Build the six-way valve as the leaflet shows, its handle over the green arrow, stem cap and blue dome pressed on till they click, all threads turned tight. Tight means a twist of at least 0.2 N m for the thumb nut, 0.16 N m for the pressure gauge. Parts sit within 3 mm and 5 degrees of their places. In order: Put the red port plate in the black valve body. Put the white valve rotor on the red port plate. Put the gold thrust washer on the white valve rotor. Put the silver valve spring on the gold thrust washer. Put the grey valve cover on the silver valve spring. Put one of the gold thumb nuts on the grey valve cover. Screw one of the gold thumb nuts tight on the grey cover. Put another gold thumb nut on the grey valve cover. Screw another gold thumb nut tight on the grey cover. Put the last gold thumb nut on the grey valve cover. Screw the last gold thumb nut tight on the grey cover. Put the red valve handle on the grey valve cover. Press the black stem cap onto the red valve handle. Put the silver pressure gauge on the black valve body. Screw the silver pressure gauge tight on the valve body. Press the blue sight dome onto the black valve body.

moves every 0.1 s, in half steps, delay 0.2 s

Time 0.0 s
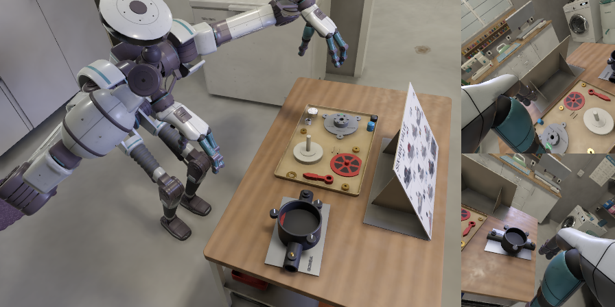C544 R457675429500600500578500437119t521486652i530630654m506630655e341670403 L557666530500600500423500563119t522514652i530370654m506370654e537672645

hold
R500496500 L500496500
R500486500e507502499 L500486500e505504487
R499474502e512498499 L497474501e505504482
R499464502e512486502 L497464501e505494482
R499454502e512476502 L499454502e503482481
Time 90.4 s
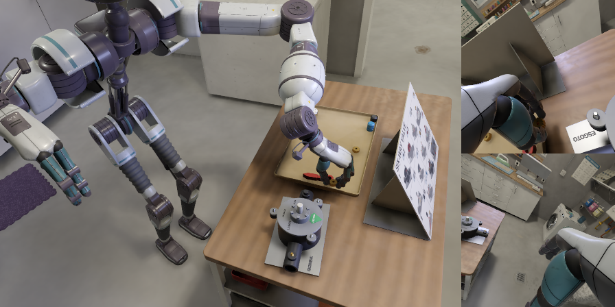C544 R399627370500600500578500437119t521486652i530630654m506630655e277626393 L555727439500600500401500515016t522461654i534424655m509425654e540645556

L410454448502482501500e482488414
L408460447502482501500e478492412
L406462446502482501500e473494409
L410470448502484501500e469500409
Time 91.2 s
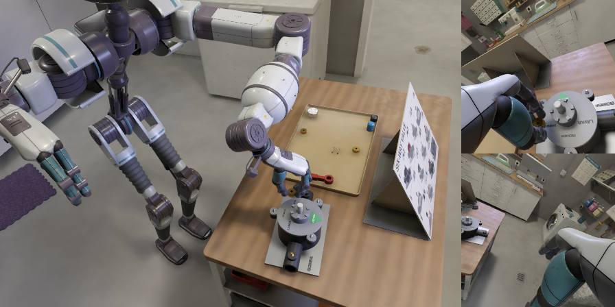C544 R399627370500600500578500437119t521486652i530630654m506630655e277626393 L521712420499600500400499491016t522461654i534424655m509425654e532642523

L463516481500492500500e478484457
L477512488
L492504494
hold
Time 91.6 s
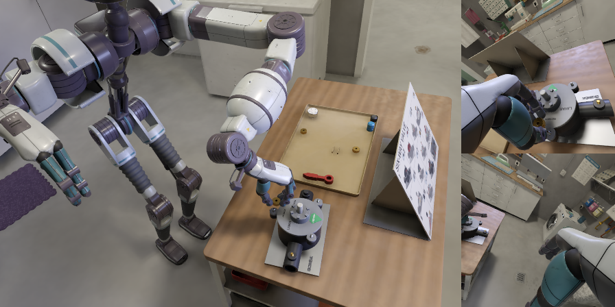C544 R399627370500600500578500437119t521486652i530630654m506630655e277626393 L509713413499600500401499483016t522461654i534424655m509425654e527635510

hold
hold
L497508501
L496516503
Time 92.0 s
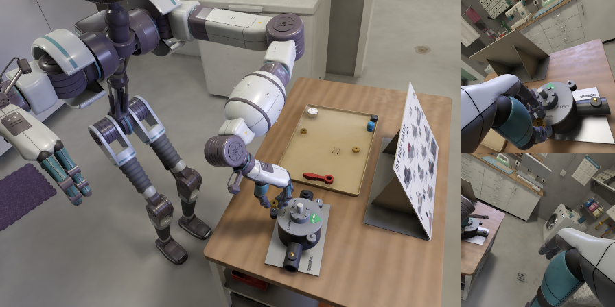C544 R399627370500600500578500437119t521486652i530630654m506630655e277626393 L507714412499600500402499482016t522461654i534424655m509425654e526636509

L496520503
L500516500
L500514500
L500512500
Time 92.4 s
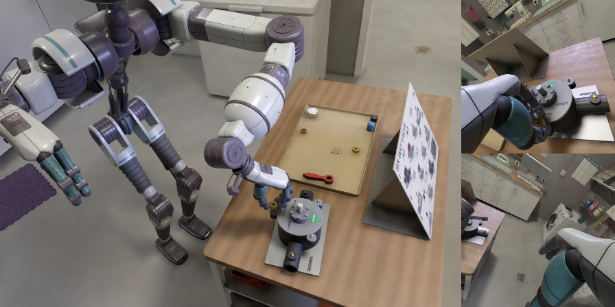C544 R399627370500600500578500437119t521486652i530630654m506630655e277626393 L507716412499600500402499482016t522461654i534424655m509425654e526637509

L500510500
L500510500
hold
hold
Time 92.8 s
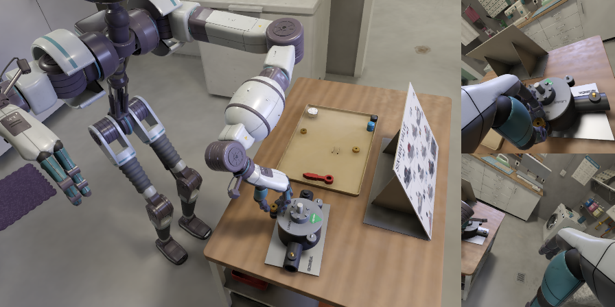C544 R399627370500600500578500437119t521486652i530630654m506630655e277626393 L507719412499600500402499482016t522461654i534424655m509425654e526639509

L502502501500502500500
L501500503501506498500
L501500503499518497500
L502500501498534499500e516480526
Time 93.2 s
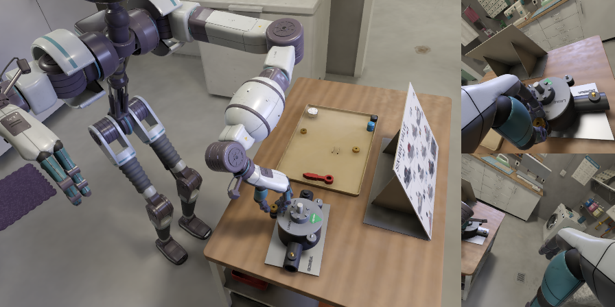C544 R399627370500600500578500437119t521486652i530630654m506630655e277626393 L507719412499600500401499483016t522461654i534424655m509425654e526639509

L504500502500562500500t500486496i498508498m500506498
L504502502499588502500e536468573
L502502501499602502500
L501500503499604502500e537476594
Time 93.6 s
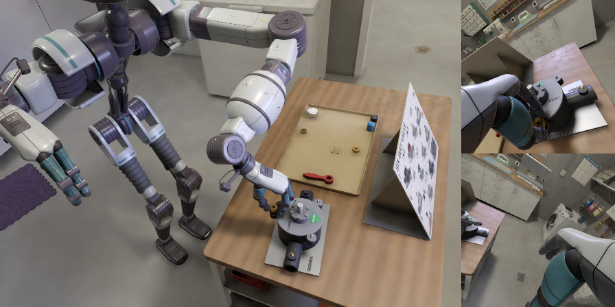C544 R399627370500600500578500437119t521486652i530630654m506630655e277626393 L507719412501600501401501515016t522461654i534424655m509425654e529636514

L501500503499604502500e532478594
L501502503498602504500
L501502503498594504500e520482569
L501502503498584504500e510466541
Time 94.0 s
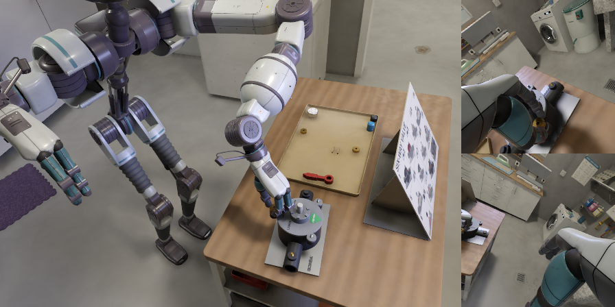C544 R399627370500600500578500437119t521486652i530630654m506630655e277626393 L507719412501600501437500577016t522461654i533424655m509425655e535630531

L499502502498574504500e501452519
L500500500498562504500
L500500500498552504500
L502500501499548502500
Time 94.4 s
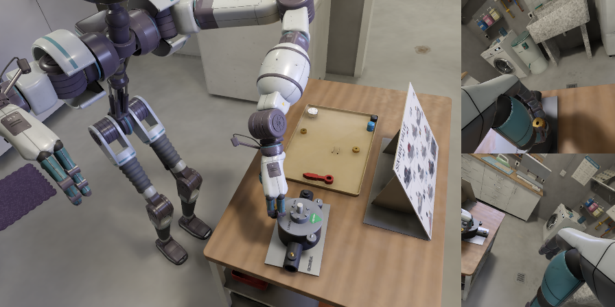C544 R399626370500600500578500437119t521486652i530630654m506630655e277627393 L507719412501600501489499599016t521461653i533424655m509424655e537623540

L500500500499548502500
L498500499499548502500e507554513
L498500499499550502500e509594514
L500500500501552503500e504612509
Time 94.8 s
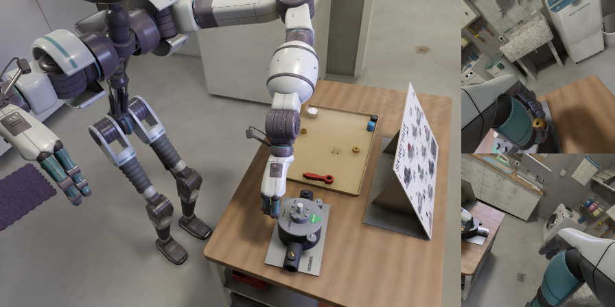C544 R399627370500600500578500437119t521486652i530630654m506630655e277626393 L507719412501600500524500597016t521461653i533424655m509425655e537621540

L498500499502554501500e496614498
L498498499500566500500e484622478
L498500499500578500500e472620458
L500500500500590500500
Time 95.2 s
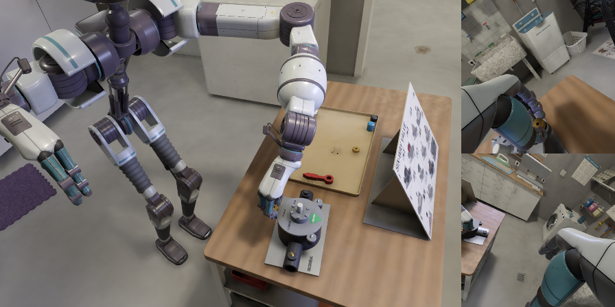C544 R399626370500600500578500437119t521486652i530630654m506630655e277627393 L507719412500600500553500585016t521461654i533425655m509425655e538641542

L498500499503596499500
L498498499503576499500
L498498499503540499500
hold
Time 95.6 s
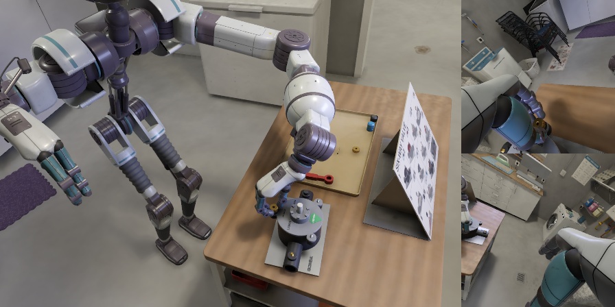C544 R399627370500600500578500437119t521486652i530630654m506630655e277626393 L507720412499600499595501532016t521462654i533425655m509425655e532658530

hold
Lt500486496i500506498
L498500499501498498500t500493498i500503499m500503499
L498500499501494498500t501500500i499500500m500501500
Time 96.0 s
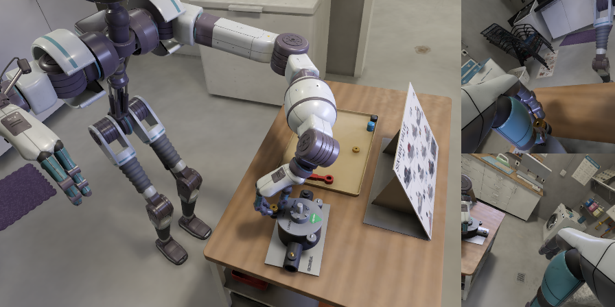C544 R399627370500600500578500437119t521486652i530630654m506630655e277626393 L507719412499600499597501523016t521462654i533425655m509425655e530659525

L497498501501486498500t500501500i499499500m500499500
L499500502501474498500i500499500
L502500501500444500500t500500499i500498500m500498500e521496554
L502500501500416500500t501500500i500498500m500498500e531478579
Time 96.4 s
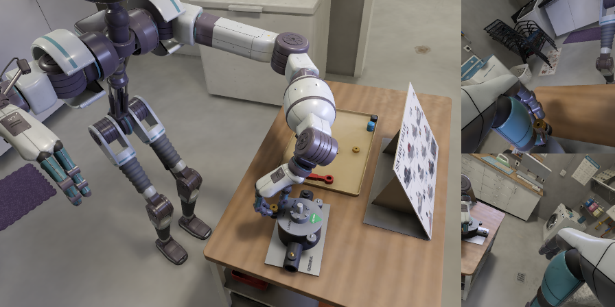C544 R399627370500600500578500437119t521486652i530630654m506630655e277626393 L507719412500600500596500529020t521464654i533424655m509425655e531659526

L501498503500410500500t501504500i500494500m500494500e532464582
L498498504497420501500t501505500i500493500m500494500
L499500502497426501500t500503500i500495500e518466552
L500500500497430501500t500500499
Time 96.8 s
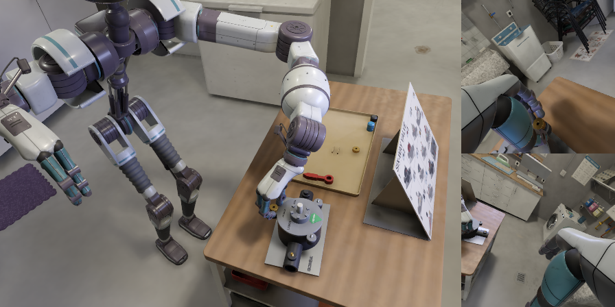C544 R399627370500600500578500437119t521486652i530630654m506630655e277626393 L507719412501600501572499569023t521465654i533422655m509422655e535655538

L501498498498434499500i501500500e511452526
L499502502498438499500t500499500e509456514
L500500500498438499500
L499500502498436499500
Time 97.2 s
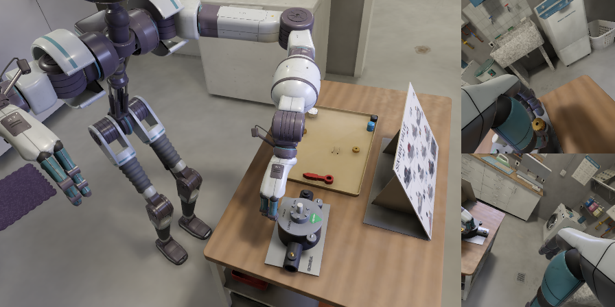C544 R399627370500600500578500437119t521486652i530630654m506630655e277626393 L507720412500600501525499597030t521468653i533417655m509417655e538647546

L500498500499434497500
L503498499499432497500e495514484
L501500498499424497500
L501500498499412497500e486522450
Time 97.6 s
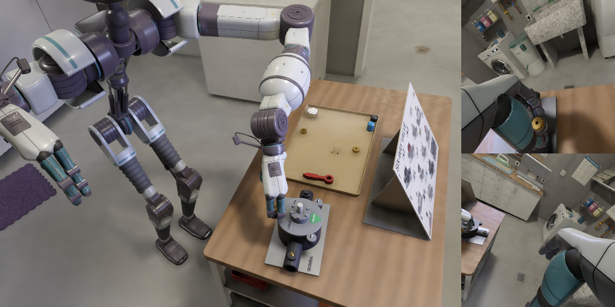C544 R399627370500600500578500437119t521486652i530630654m506630655e277627393 L507720413499600500480499598030t521468654i534417655m509417655e539645547

L499502497501400498500
L502498496502392496500e471522408
L501500498502388496500
L502498496503386495500m500498500e454528390
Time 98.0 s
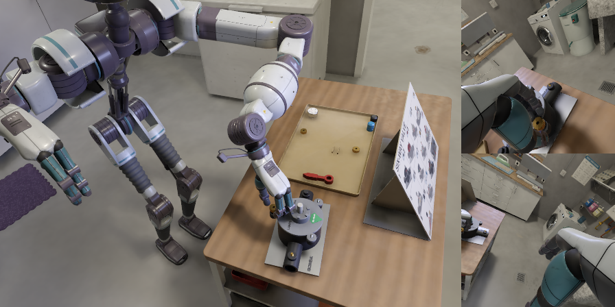C544 R399626370500600500578500437119t521486652i530630654m506630655e277627393 L507719413498600500426499567030t521467654i534417655m509418655e536650538

L501502498504384497500e449500385
L501500498504384497500e451450382
L501496498505398496500e455426395
L498496499505426496500e465438425
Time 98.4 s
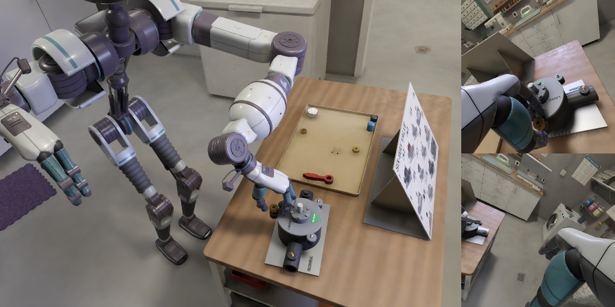C544 R399627370500600500578500437119t521486652i530630654m506630655e277627393 L507720413498600499400498503030t521468654i534417655m509417655e529655518

L499496497504456497500e475460453
L500498500503480499500
hold
hold
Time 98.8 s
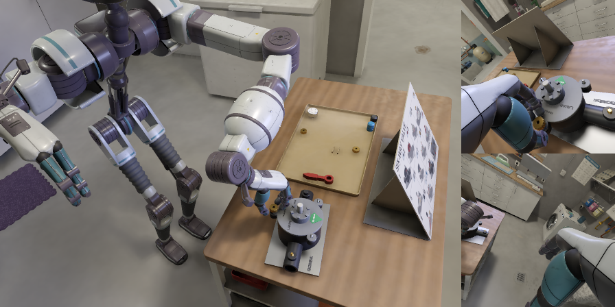C544 R399627370500600500578500437119t521486652i530630654m506630655e277626393 L506720412500600499413499450031t521468654i534417655m509417655e522643503

hold
L501500498501502498500t500496500i500504500m500503500e499488497
L501500498500504500500t500494500i500506500m500505500e499478497
L500498500500506500500t500494500i500506500m500505500e501472498
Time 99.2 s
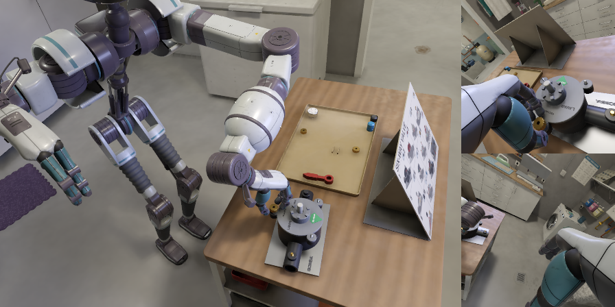C544 R399627370500600500578500437119t521486652i530630654m506630655e277627393 L507720412500600500415500448030t521467654i534417655m509417655e522643502

L499500502500508500500t500494500i500506500m500505500e502474501
L501502503500516500500t500499500i500506500m500505500e504480505
L502498501500530500500i499501500m500505500
L502500501500558500500t500495499i499503499m500501500
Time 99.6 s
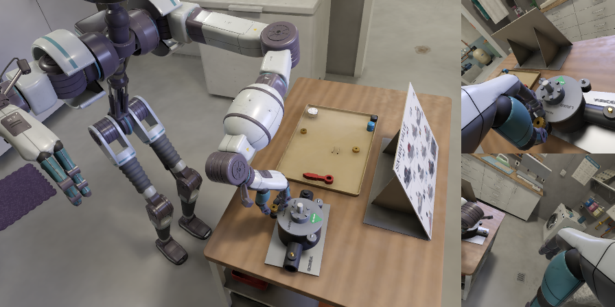C544 R399627370500600500578500437119t521486652i530630654m506630655e277627393 L507720412500600500413500452020t522462654i534422655m509422655e521638502

L500500500499584502500t500489497i499505498m500501498e534462556
L500500500499600502500t501485496i499508498m500503498e543470577
L499500502499604502500t501484495i499508497m500505497
L500500500497604501500t502485496
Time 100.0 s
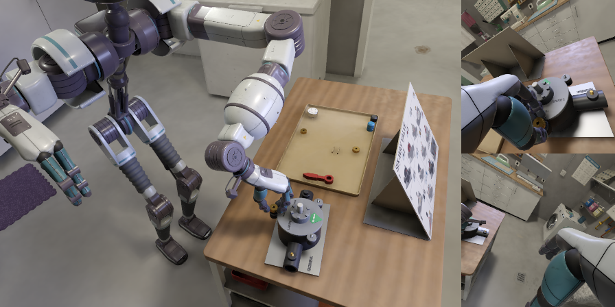C544 R399627370500600500578500437119t521486652i530630654m506630655e277626393 L507720412500600501400500496017t521461654i534424655m509424654e526633508

L500498500496602503500m500506498e539480597
L500498500498604504500
L500498500498602504500e526478584
L498498499496594503500
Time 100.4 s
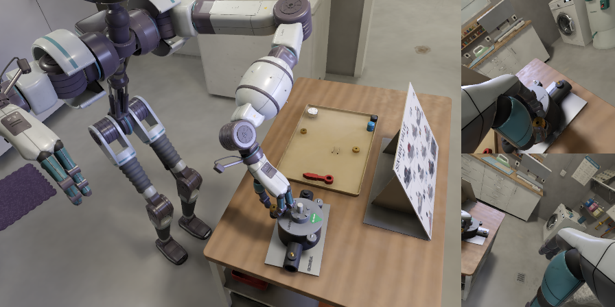C544 R399626370500600500578500437119t521486652i530630654m506630655e277627393 L507720413501600501423500564016t521460653i534424655m509424654e534629526

L498498499496584503500e510472546
L498498499498574504500
L498498499500560504500
L498498499500552504500
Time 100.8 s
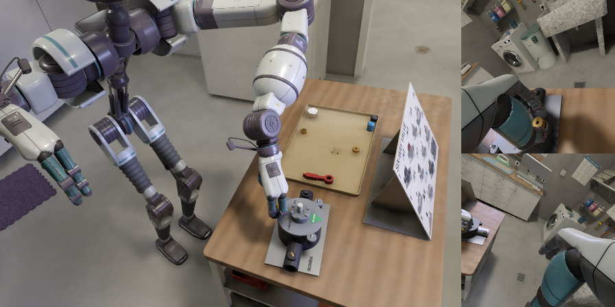C544 R399626370500600500578500437119t521486652i530630654m506630655e277626393 L507720413502600501478500597016t521460653i534424655m509424654e537624539

L496498498498548504500
L496498498499548502500
L496498498499548502500e508556511
L496498498499550502500e510594519
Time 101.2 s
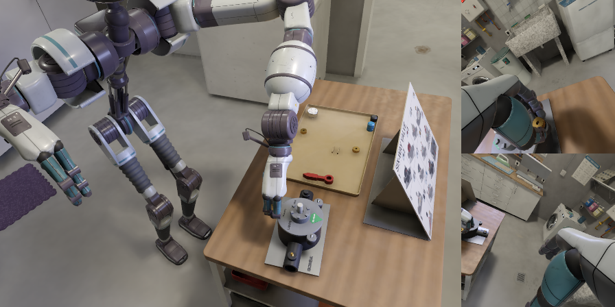C544 R399627370500600500578500437119t521486652i530630654m506630655e277626393 L507720412501600500515500599016t520461653i534425654m509424654e537620540

L496498500501550503500e506612514
L496496500501552503500e497610501
L495496497502564501500e487620482
L494496499502576501500e474624459
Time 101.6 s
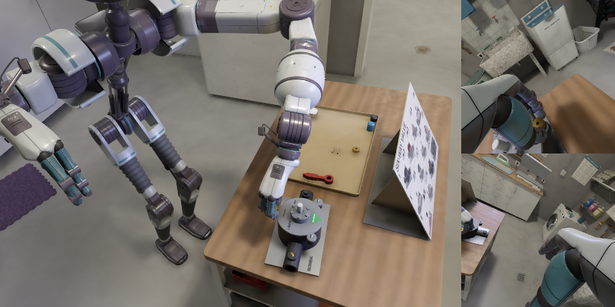C544 R399626370500600500578500437119t521486652i530630654m506630655e277626393 L507720412501600499548500588016t521461654i534425654m509425654e538635542

L496498500502588501500
L496498500502596501500
L496496500502580501500
L496496500504544500500
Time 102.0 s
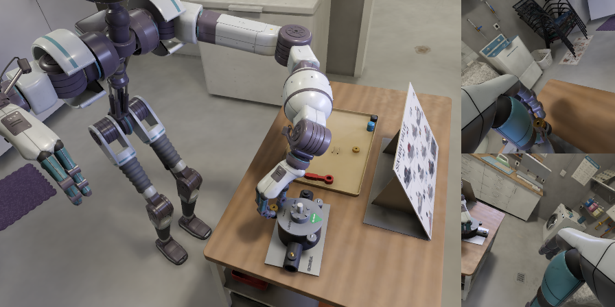C544 R399626370500600500578500437119t521486652i530630654m506630655e277626393 L507720412500600498587501549016t521461654i534425654m509425654e534657535

hold
L496496503503502499500
hold
hold
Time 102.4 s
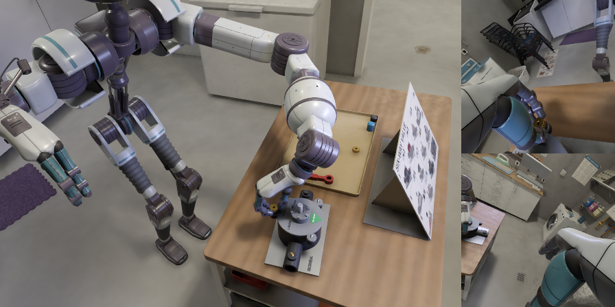C544 R399627370500600500578500437119t521486652i530630654m506630655e277626393 L507720412500600499597501523016t522462654i534425654m509426654e530658525

L495496502503498499500t501492498i499503499m500502499
L495496502503494499500t501500500i500501500m500501500
L496496503502488501500t500501500i500499500m500499500
L498498504500476500500
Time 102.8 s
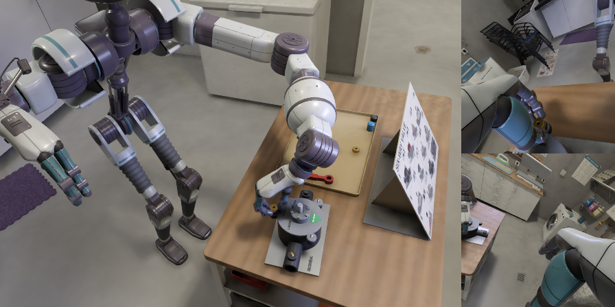C544 R399627370500600500578500437119t521486652i530630654m506630655e277626393 L507720412500600499597500524017t522462654i534425654m509425654e530658525

L499500502500444500500t500499500i500498500m500498500e522496557
L499500502500416500500t501499500i500498500m500498500e533478580
L500498504500410500500t501502499i500495500m500495500e532464582
L497498505499418502500t501503499i500494500m500494500
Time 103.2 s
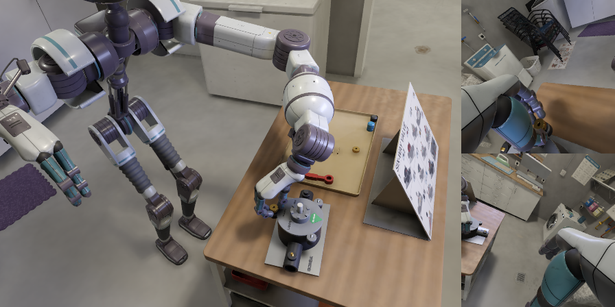C544 R399627370500600500578500437119t521486652i530630654m506630655e277626393 L507720412500600500591500542021t521466654i534424654m509424654e532658530

L498498504499426502500m500495500
L499502502499430502500t500501499m500497500e514464539
L500500500498434499500t500499500i499499500e511452526
L499500502498438499500e508454515
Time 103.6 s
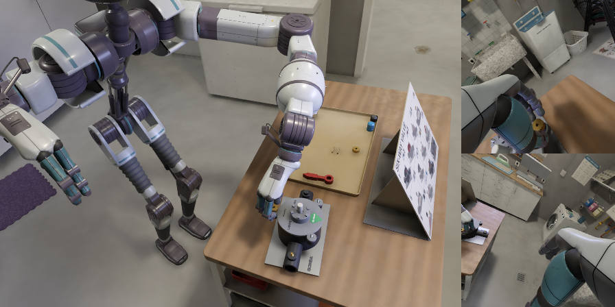C544 R399627370500600500578500437119t521486652i530630654m506630655e277626393 L507720412500600501547499588030t522468653i534418654m509418654e537651543

L501500503500438500500
L501502503500434500500
L502500501501432498500
L501500498499430497500e497512485
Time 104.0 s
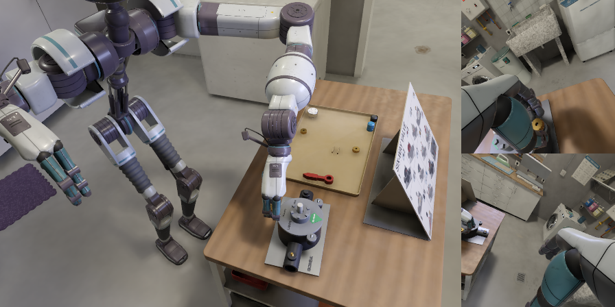C544 R399627370500600500578500437119t521486652i530630654m506630655e277626393 L507720412499600501504499600030t522467653i533417654m509417654e539643547

L502498496499422497500
L501500498499410497500
L500500500501400498500e478526430
L501500498502392496500
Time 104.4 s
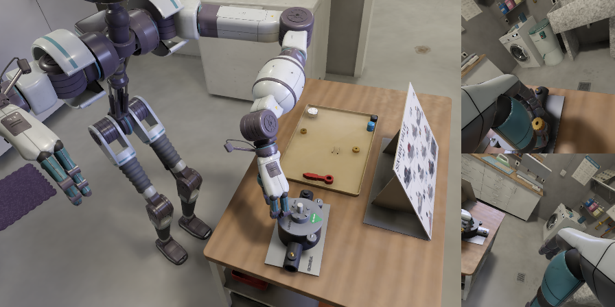C544 R399627370500600500578500437119t521486652i530630654m506630655e277626393 L507720412499600500454499589030t522467653i533417654m509417654e538646544

L502498496503388495500e461524394
L501502498503384495500e454532390
L503500499504384497500e451498386
L502502501504384497500e450454384
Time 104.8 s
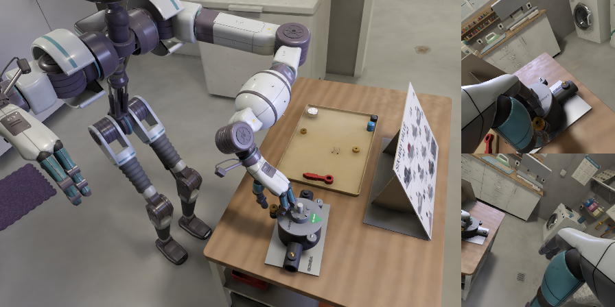C544 R399627370500600500578500437119t521486652i530630654m506630655e277626393 L506720412498600499410499543029t522467653i533417654m509418654e533653528

L503494499505396496500e454426395
L500496500505424496500e463440424
L500496500504456497500e478462457
L502498501504480497500
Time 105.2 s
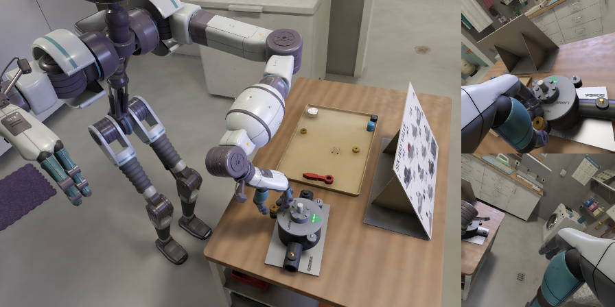C544 R399627370500600500578500437119t521486652i530630654m506630655e277626393 L507720412499600499408498460029t522467653i533417654m509417654e524647508

L504498502
hold
hold
L500500500500502500500t500497500i500502500m500502500e499488497
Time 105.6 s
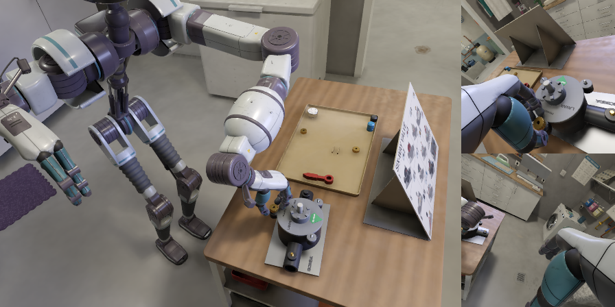C544 R399627370500600500578500437119t521486652i530630654m506630655e277627393 L507720412500600500415500448029t522467653i533417654m509417654e521642502

L500500500500504500500t500494500i500504500m500504500e501478498
L500500500500506500500m500504500e501472498
L500502500500508500500t500495500i500504500m500504500e502476501
L502498501500516500500t499500499i500504500m500504500e505476507
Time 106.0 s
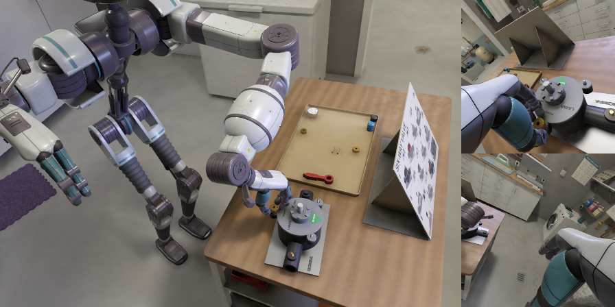C544 R399627370500600500578500437119t521486652i530630654m506630655e277626393 L507720412500600500414500450023t522464654i533420654m509420654e521640502

L502500501500528500500i500504500m500504500
L502500501500558500500i500499500m500505500
L500500500499586502500t500498500i500501500m500499500e535462559
L499498502499600502500t501493499i500503499m500501499e544470580
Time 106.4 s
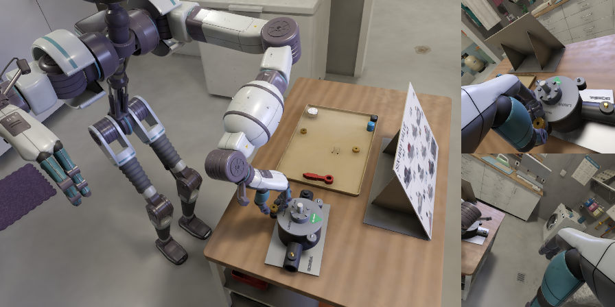C544 R399627370500600500578500437119t521486652i530630654m506630655e277627393 L507720412500600500408500460020t521464653i533423655m509424654e522635503

L499498502497602501500t501488497i499506498m500503498
L499502502497602501500t501487496i499506498m500506497e545486596
L500500500498604504500t500489497
L499500502498604504500t500489497i499506498e534482595
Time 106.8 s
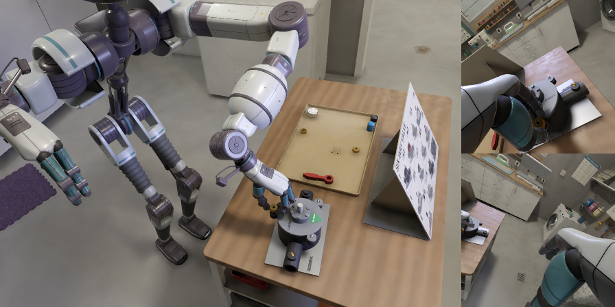C544 R399627370500600500578500437119t521486652i530630654m506630655e277626393 L507720412501600501405501533017t522461653i534423654m509424654e530630516

L499500502498602504500
L500498500496592503500e518478566
L500500500498582504500
L497500501498574504500
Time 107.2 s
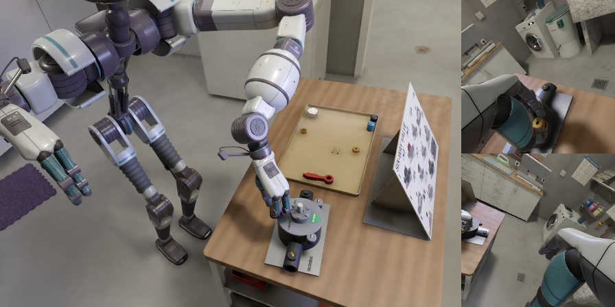C544 R399627370500600500578500437119t521486652i530630654m506630655e277626393 L507720412502600501451500587017t522461653i533423654m509424654e536626533

L498500499498562504500e501472512
L498500499500552504500
L498498499500546504500
L498498499498546504500
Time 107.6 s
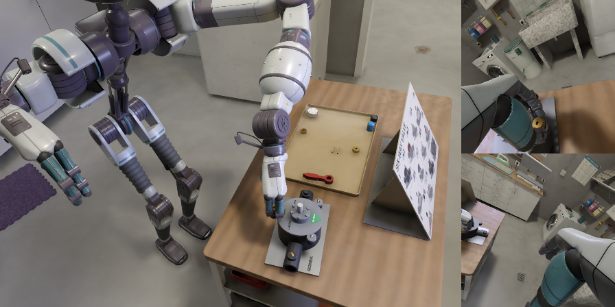C544 R399627370500600500578500437119t521486652i530630654m506630655e277626393 L507720412502600500494500600017t521461653i533424654m509424654e537620539

L498498499499546502500
L498498499499548502500e510578516
L496498498499550502500e508606515
L498498499499550502500e502614505
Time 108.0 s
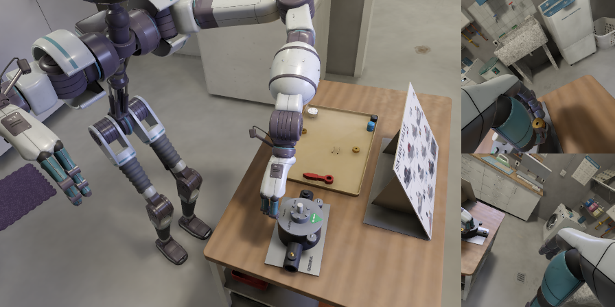C544 R399627370500600500578500437119t521486652i530630654m506630655e277627393 L507720412501600500526500596017t521461653i533424654m509424654e537622540

L496498498502560501500e492620489
L498498499503574499500e479622467
L498498499502586501500
L498498499500596500500
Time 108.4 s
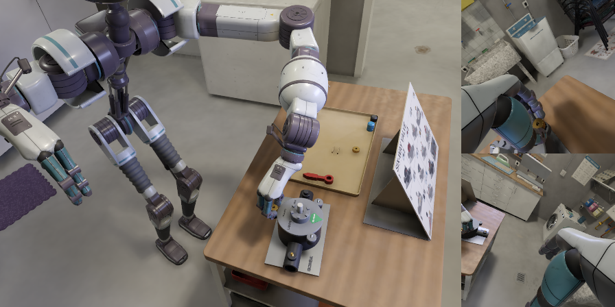C544 R399627370500600500578500437119t521486652i530630654m506630655e277626393 L507720412500600499565500576017t521462653i533425654m509425653e538643541

L496498498500586500500
L496498500503550499500
hold
L497496501
